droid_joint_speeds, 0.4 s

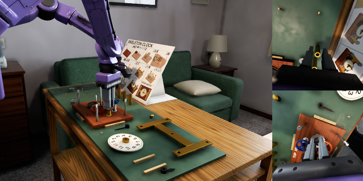R joints 135 1 28 104 134 46 94, 466 -79 871, 0 0 -100, -86 -50 0, 12. L joints 112 10 29 64 -19 -67 -46, 620 173 848, 0 0 -100, 100 1 0, 28. Torso joints 715. Base. Camera 109 -820 1179, 52 80 -30, 84 -54 3

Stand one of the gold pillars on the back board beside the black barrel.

[0.00, 0.00, 0.00, 0.00, 0.00, 0.00, 0.00, 0.76, 0.00, 0.00, 0.00, 0.00, 0.00, 0.00, 0.00, 1.00, 0.000, 0.000, 0.000, 0.000]
